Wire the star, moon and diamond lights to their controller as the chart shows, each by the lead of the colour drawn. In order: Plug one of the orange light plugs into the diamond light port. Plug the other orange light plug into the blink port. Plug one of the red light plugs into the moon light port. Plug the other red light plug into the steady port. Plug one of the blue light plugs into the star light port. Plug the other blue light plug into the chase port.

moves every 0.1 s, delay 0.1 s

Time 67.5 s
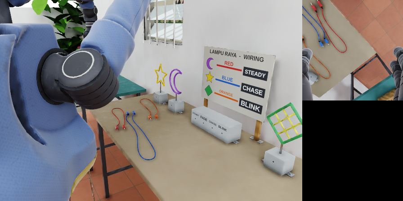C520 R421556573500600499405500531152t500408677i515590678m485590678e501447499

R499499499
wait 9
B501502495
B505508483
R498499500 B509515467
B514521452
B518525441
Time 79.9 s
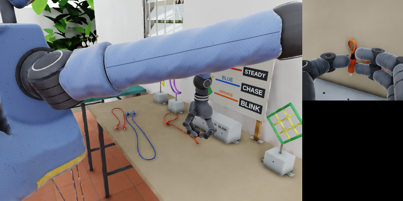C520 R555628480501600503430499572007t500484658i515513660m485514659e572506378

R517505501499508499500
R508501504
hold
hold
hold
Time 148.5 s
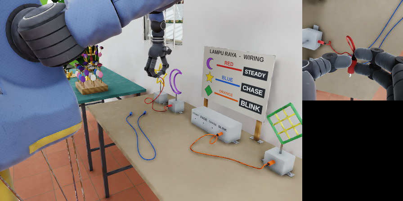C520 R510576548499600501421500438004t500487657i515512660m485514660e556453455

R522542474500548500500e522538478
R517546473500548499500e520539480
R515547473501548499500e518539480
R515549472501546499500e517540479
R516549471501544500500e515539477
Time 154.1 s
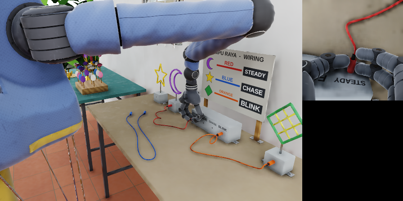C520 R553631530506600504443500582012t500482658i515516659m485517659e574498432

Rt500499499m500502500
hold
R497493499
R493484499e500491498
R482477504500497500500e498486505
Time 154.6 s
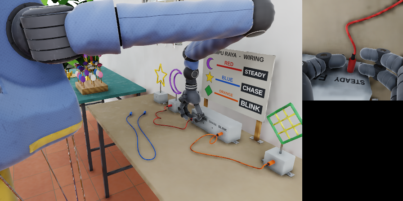C520 R552629530506600504443500582022t500477658i515522660m485522660e574497432

R467474515500492500500
R456478525499487501500
R452486532499483501500e488494542
R451494535499479501500e486497546
R451497535499476501500e483496548
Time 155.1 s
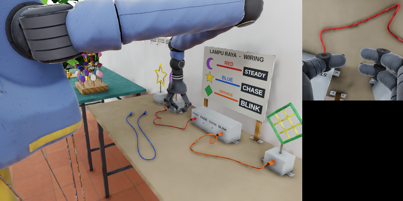C520 R533619541504600504426500568022t500477658i515522660m485522660e571491444

R451497535498475501500
R451496535498474501500
R451496536499475501500
R451496536499476501500e473497549
R453497534499478500500e472496546
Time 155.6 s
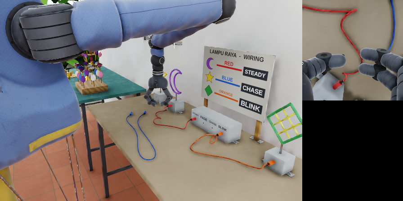C520 R506619559501600502404500527022t500477658i515522660m485522660e559489470

R456497532499482500500e472497542
R464497525499487501500
R476496517500492500500
R487498509501496500500
R495499503
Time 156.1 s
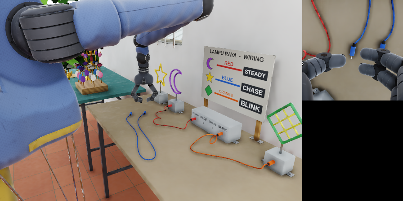C520 R488618572500600500400500502022t500477658i515522660m485522660e545486490

hold
hold
hold
hold
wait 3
R499509500499502500500
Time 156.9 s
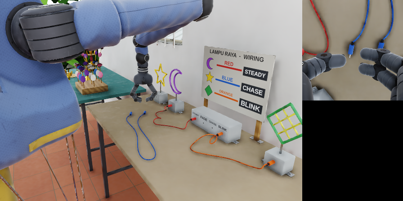C520 R488618573500600501400500501022t500477658i515522660m485522660e545487491

R500519499499504500500
R500531499500506500500
R500536500500507500500e499526505
R499534500500505500500
R499527499500503499500
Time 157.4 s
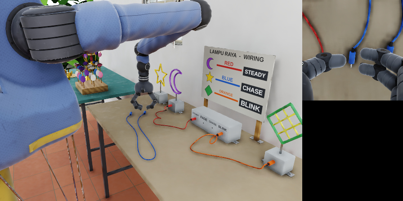C520 R488632572500600499401500510022t500477658i515522660m485522660e544495493

R499518499
R499511500
R499504500
hold
hold
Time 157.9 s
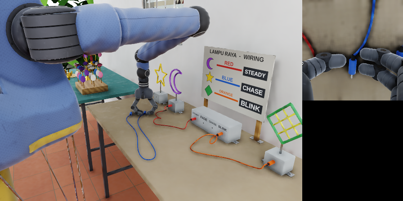C520 R488639572500600499401500512022t500477658i515522660m485522660e543502494

R499499501t500505500i500496500m500496500
R498499502t500506500i500495500m500495500
R498499502i500495500m500495500
Rt500503500i500495500m500495500
Rt500499500i500499500m500499500
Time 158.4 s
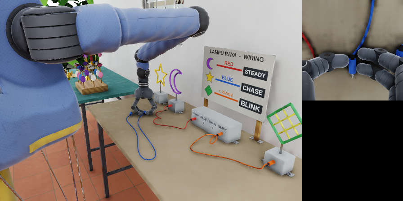C520 R488639573500600499401500512013t500482658i515517660m485517660e543502495

Rt500505497i500495498m500495498
Rt500511493i500490495m500491495
Rt500512494m500490495
Rt500509495
hold
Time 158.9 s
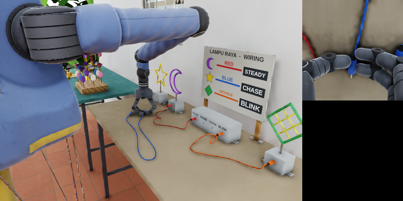C520 R488639573500600499401500512006t500486656i515513659m485515659e543502495

Rt500511495i500491496m500489495
Rt500511494i500490495m500488494
Rt500512494
R499497500i500490495m500487494
R499490500
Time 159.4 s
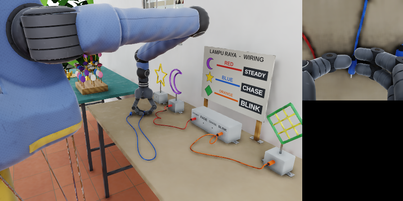C520 R488639573500600499401500512004t500486656i515512659m485515659e543502495

R499481502
R497472513500507500500i500489495
R494468527500516500500e489487512
R492476541501526500500
R491490551501533499500
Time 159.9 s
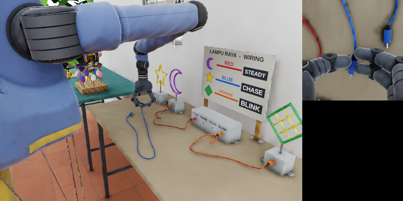C520 R486627584500600501406500533004t500486657i515512660m485515660e539497499

R493501554501537499500t500513493m500487494
R494504554501538499500e464515535
R501506549501533499500e463506533
R508507543501526498500e467508529
R513507529502515498500e480512516
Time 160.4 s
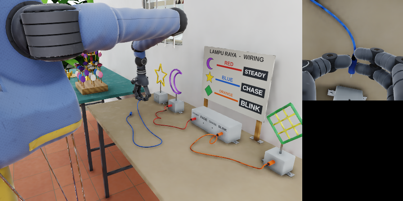C520 R485629608501600500439501579004t500487657i515512660m485515660e524502513

R513505516502506499500e491507508
R509504505e497505503
R503500501e499503501
Re500503501
hold
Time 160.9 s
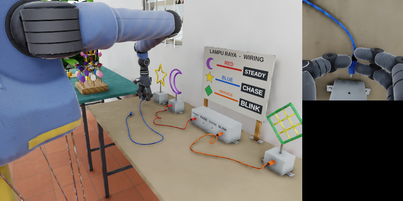C520 R489632615502600501447500585004t500487657i515512660m485515660e519505517

hold
hold
R502499502
R506499504500500499500
R509499506
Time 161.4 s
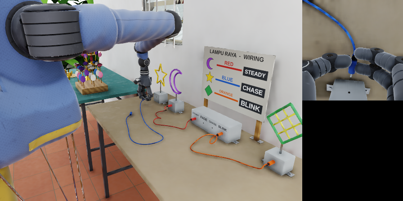C520 R490631616502600501447500585004t500487657i515512660m485515660e519505517

R512499507501500499500
R514498508
R514498507
R511498506
R507499504500500499500
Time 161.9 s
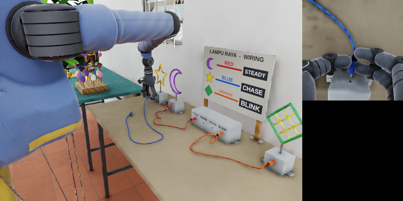C520 R497631620503600502447500585004t500487657i515512660m485515660e517505518

R504499503
R503498502
R502498502
R502498502
R503498502
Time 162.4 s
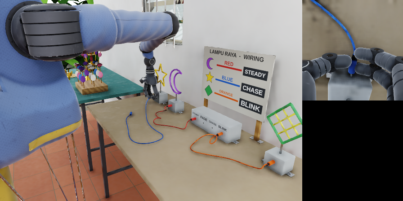C520 R500631621504600502447500585004t500487657i515512660m485515661e516506519

R504498502
R505499503
R504499503
R505498503
R506498503
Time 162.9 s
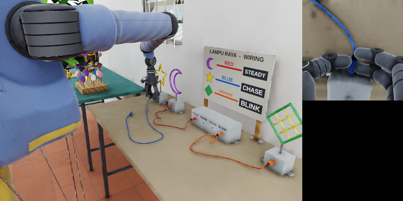C520 R501631622504600502447500585004t500487657i515512660m485514661e516506519

R506498503
hold
R501498500
R499498499
hold
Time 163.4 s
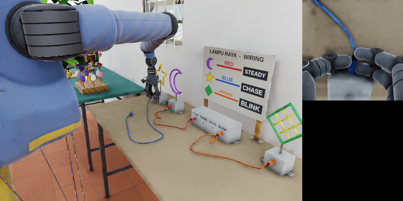C520 R502631622504600502447500585004t500487657i515512660m485515661e515506519

R498498499i500488493m500486492
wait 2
Rt500511493i500491494m500488493
Rt500503497i500498497m500495496
Rt500494501i500507500m500504499
Rt500491501i500509500m500507499
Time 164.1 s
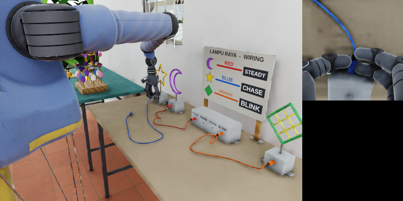C520 R502631622504600502447500585005t500486657i515513660m485515660e516506519

Rt500490502i500509500m500507500
hold
Rt500498500i500502500m500502500
hold
R497494499t500501500
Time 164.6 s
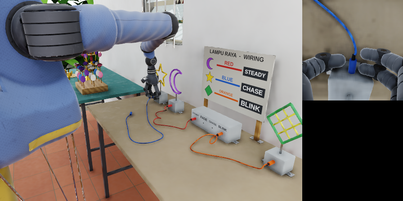C520 R502631622504600502447500585023t500476659i515522660m485522660e516506519

R494485496
R486477487500496500500
R477474474500491500500e516478487
R471478463500484501500e521475482
R467485456499477501500
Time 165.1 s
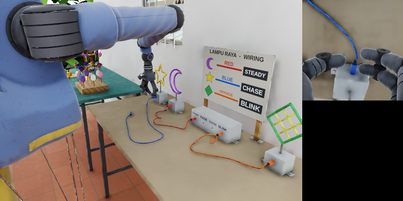C520 R495622615504600503439500579023t500477659i515522660m485522660e521499515

R467492454498471501500
R466496454498468501500
R466498453497468502500e513486486
R466497453497468501500e509485489
R468497454498470501500e507488491
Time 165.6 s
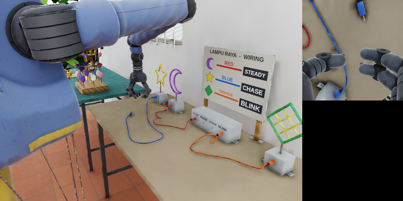C520 R479619590501600502407500537023t500477659i515522660m485522660e531488505

R470498457498475501500e506491492
R476497466498482501500e503493495
R483498477498489501500
R490499488498494501500
hold
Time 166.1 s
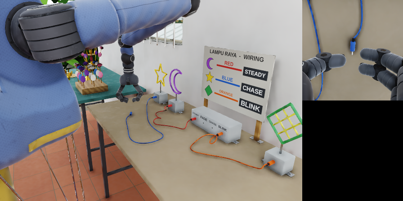C520 R467618572500600501400500502023t500477659i515522660m485522660e534482501

R498499499
hold
hold
R499508499
R500519498500499499500
R500530496500498499500
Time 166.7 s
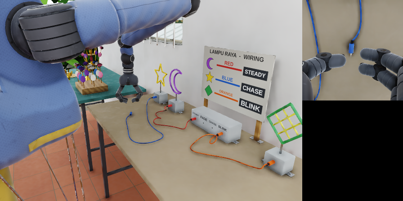C520 R467619571500600500400500501023t500477659i515522660m485522660e534483501

R500536496500498500500e501524504
R500534497501498500500
R499528499
R498519499
R499510500
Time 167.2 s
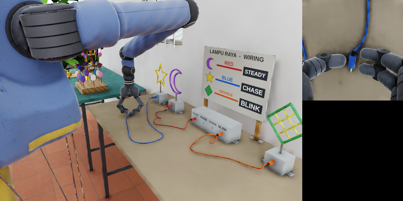C520 R467636570500600500400500498023t500477659i515522660m485522660e534495504

R499504500
hold
hold
hold
R499499501t500504500i500496500m500496500
R499499502t500505500i500495500m500495500
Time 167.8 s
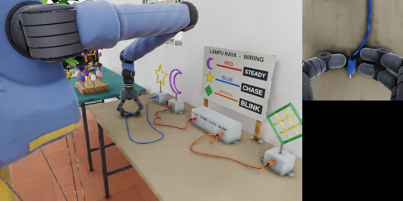C520 R467639570500600501400500498023t500477659i515522660m485522660e534497504

R499499502
Rt500503500i500495500m500495500
Rt500503500
Rt500501498i500498499m500498499
Rt500507496i500494497m500494497
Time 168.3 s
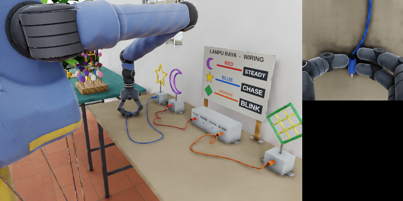C520 R467639570500600501400500498011t500482659i515516660m485516660e534497504

Rt500511493i500490495m500490495
Rt500510495i500492496m500492496
Rt500507497i500493497m500492497
Rt500511495i500490496m500489495
Ri500490495m500488494
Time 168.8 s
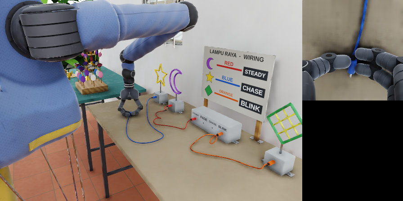C520 R467639570500600501400500498006t500485656i515513659m485515659e534497504

Rt500512494i500489495
R499498500m500487494
R499491500
R499481499t500512494i500489494
R507471491500502500500e509480488
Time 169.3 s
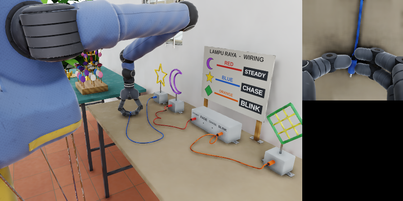C520 R467637570500600501400500498004t500486657i515512660m485514660e534495504

R517466480500506500500e519475476
R529472470500509500500e528481465
R536485463500511500500e532491459
R539496459499513500500e534500456
R539500459499515500500e533502454
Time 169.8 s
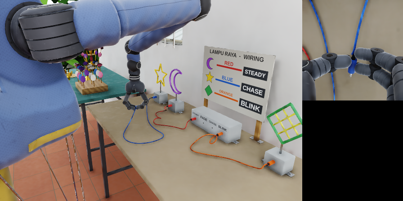C520 R479625559500600501400500510004t500486657i515512660m485514660e545486490

R538501459500515500500e531502452
R538501459500516500500e529502450
R539500459500516499500
R538501459500517499500
R538501459500517500500e521504448
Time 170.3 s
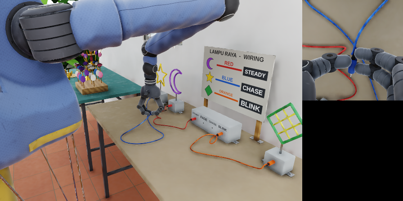C520 R501626537501600502407500537004t500487657i515512660m485514660e562487464

R539501459500517500500e519502446
R539500459500517499500e517503445
R539500459500516499500e515504443
R538500459500516500500e512504443
R538501459499515500500e510504443
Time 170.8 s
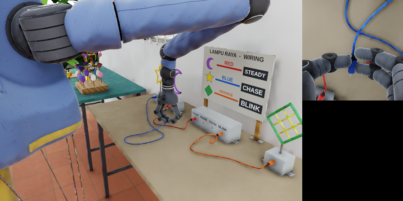C520 R523627515502600502424500564004t500487657i515512660m485514660e573488434

R539501460499514499500e507505446
R540502462500513499500e505511444
R541503469500511499500e504520446
R542506478500509499500e502520458
R533506491500506499500
